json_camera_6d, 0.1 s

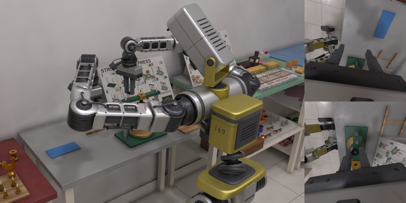R -101 -46 1530, -2 91 42, -80 -27 54, 21. L -244 43 1382, -3 91 42, -61 -35 71, 59. Base. Camera 854, 3 -91 -42
{"right": {"position": [-0.101, -0.046, 1.530], "rotation": [-0.598, 0.325, -0.732, -0.801, -0.265, 0.537], "gripper": 0.021}, "left": {"position": [-0.244, 0.043, 1.382], "rotation": [-0.793, 0.232, -0.564, -0.609, -0.348, 0.713], "gripper": 0.059}, "base": [0.000, 0.000, 0.000]}

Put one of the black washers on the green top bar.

{"right": {"position": [-0.110, -0.045, 1.527], "rotation": [-0.599, 0.322, -0.733, -0.800, -0.273, 0.534], "gripper": 0.017}, "left": {"position": [-0.244, 0.043, 1.382], "rotation": [-0.792, 0.232, -0.565, -0.610, -0.346, 0.713], "gripper": 0.059}, "base": [0.000, 0.000, 0.000]}
